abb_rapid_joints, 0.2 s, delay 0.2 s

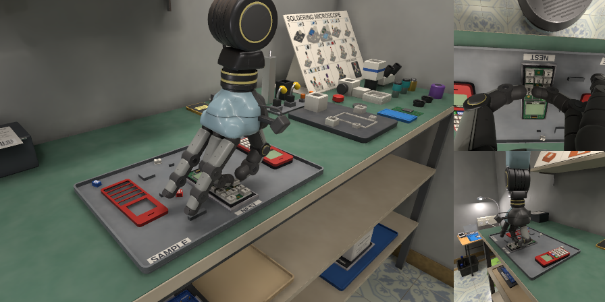R joints 60 75 12 110 -112 11 -14, 398 -367 26, 2 3 -100, 36 93 4, 8, tips 0 -17 158, 30 118 162, 0 14 160, -30 121 161. Torso joints 851. Camera 170 102 345, 41 -80 -44, -89 -46 0
MoveAbsJ [60.3,75.4,12.2,109.9,-111.5,10.8,-14.0], vmax, fine, tool0;
g_MoveTo 7.8;
Set_thumb [0.0,-17.1,157.9];
Set_index [30.3,118.1,162.4];
Set_middle [0.0,14.0,159.8];
Set_ring [-30.3,120.6,160.8];
Set_torso [851.4];

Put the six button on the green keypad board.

MoveAbsJ [60.7,75.9,12.6,109.7,-112.1,11.3,-13.8], vmax, fine, tool0;
g_MoveTo 6.0;
Set_thumb [0.0,-16.4,157.3];
Set_index [30.3,118.5,161.8];
Set_middle [0.0,12.6,159.3];
Set_ring [-30.3,121.8,159.5];
